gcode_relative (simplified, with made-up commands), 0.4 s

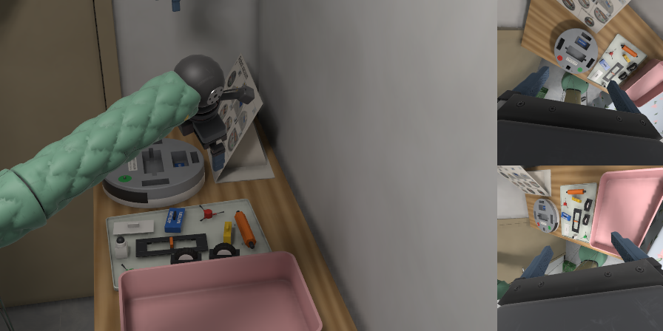R 563 -598 1287, 26 48 -84, 5 -87 -49, 110. L 796 84 1347, 0 0 -100, 0 -100 0, 110. Camera 51 -1668 1921, 43 75 -50, 87 -50 0

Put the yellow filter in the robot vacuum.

T1 G91 G1 X14.3 Y21.0 Z1.2 A1.8 B-2.0 C2.6 S110.0
T2 G91 G1 X0.0 Y0.1 Z0.0
